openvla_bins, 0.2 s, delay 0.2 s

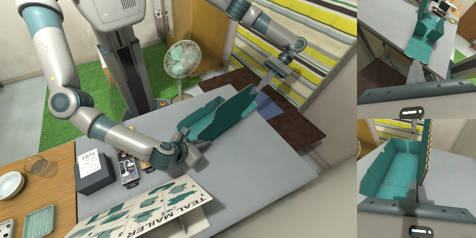R 122 100 691, 67 -6 74, 59 64 -49, 2. L 418 -154 845, -58 77 28, -80 -60 -3, 0. Base. Camera 661, -6 -60 -80

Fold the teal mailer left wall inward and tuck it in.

128 128 128 128 128 128 0 127 129 129 172 72 109 0 128 128 128
